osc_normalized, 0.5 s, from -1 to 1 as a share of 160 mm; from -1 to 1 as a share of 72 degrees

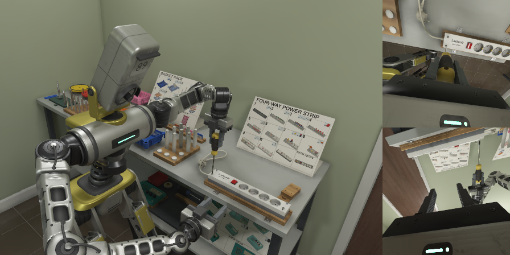R 426 105 146, 1 100 0, -100 1 -1, 50. L 256 349 217, 0 0 -100, 100 -5 0, 33. Base. Camera 774 -537 793, -53 72 -45, 79 61 5

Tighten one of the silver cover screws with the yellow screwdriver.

[0.000, 0.000, 0.000, 0.000, 0.000, 0.000, 0.09, 0.003, -0.003, -0.004, -0.005, 0.001, -0.390, 0.59, 0.000, 0.000, 0.000]
